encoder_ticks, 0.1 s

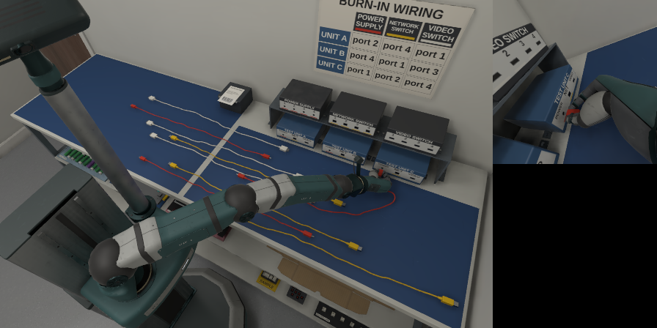R joints -54 80 40 -2 86, 545 734 892, -9 91 -42, 97 -1 -23, 1, tips 10 34 125, 16 57 127, 7 45 63. Torso joints 632. Base. Camera 542 -30 1819, -38 49 -78, 85 51 -10
1430,2959,2502,2025,3022,1,10,34,125,16,57,127,7,45,63,632,0,0,2048

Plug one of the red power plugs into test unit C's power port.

1431,2959,2502,2025,3022,0,14,47,121,18,44,123,7,45,63,632,0,0,2048
